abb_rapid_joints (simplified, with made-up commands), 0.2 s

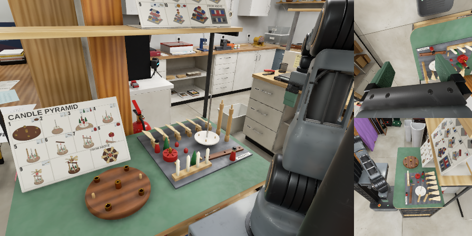R joints 54 5 102 0 73 -55, 291 -323 345, 0 0 -100, 0 100 0, 94. Torso joints 586. Base. Camera -104 389 622, 78 -42 -47, -47 -88 2
MoveAbsJ [54.4,5.4,101.9,-0.1,72.7,-54.6], v10, fine, tool0;
g_MoveTo 94.0;
Set_torso [586.0];
Set_base [0.0,0.0,0.0];

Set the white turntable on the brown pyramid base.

MoveAbsJ [47.3,7.6,99.7,-0.1,72.7,-53.1], v300, fine, tool0;
g_MoveTo 54.0;
Set_base [0.2,0.0,0.0];
